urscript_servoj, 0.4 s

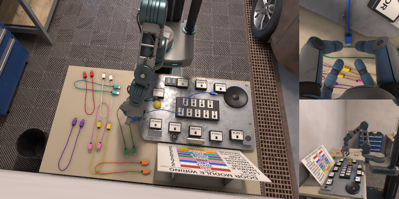R joints 11 -6 1 135 10 34 7, 522 -106 69, 14 -16 -98, 94 -29 18, 42, tips 0 -31 158, 30 0 157, 0 30 158, -31 0 157. Torso joints 594. Base. Camera 830 6 1074, -38 -3 -93, -11 99 1
servoj([0.1868, -0.1060, 0.0228, 2.3607, 0.1772, 0.5946, 0.1211])
rq_move(188)
set_thumb([0.000, -0.031, 0.158])
set_index([0.030, 0.000, 0.157])
set_middle([0.000, 0.030, 0.158])
set_ring([-0.031, 0.000, 0.157])
set_torso([0.594])
set_base([0.000, 0.000, 0.0000])

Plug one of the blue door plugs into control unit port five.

servoj([0.1834, -0.1063, 0.0380, 2.3881, 0.1844, 0.5293, 0.1333])
set_index([0.029, 0.000, 0.158])
set_middle([0.000, 0.031, 0.158])
set_base([0.000, 0.000, -0.0002])
